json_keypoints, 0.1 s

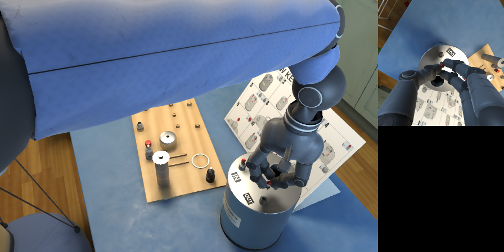R 901 -331 278, -6 2 -100, -77 64 6, 0, tips 0 -10 177, 15 14 178, -15 7 177. Base. Camera 651 -658 845, 13 67 -73, 98 -19 0
{"arm": {"points": [909.2, -333.6, 398.2, 909.1, -337.7, 277.9, 893.8, -324.9, 279.1], "thumb": [0.0, -9.7, 176.6], "index": [15.2, 14.3, 178.2], "middle": [-15.2, 6.9, 177.3]}, "base": [0.0, 0.0, 0.000]}

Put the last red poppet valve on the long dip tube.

{"arm": {"points": [907.0, -337.2, 396.5, 907.0, -341.3, 276.2, 891.6, -328.5, 277.4], "thumb": [0.0, -6.3, 175.2], "index": [15.2, 9.6, 176.7], "middle": [-15.2, 7.3, 177.1]}, "base": [0.0, 0.1, 0.000]}
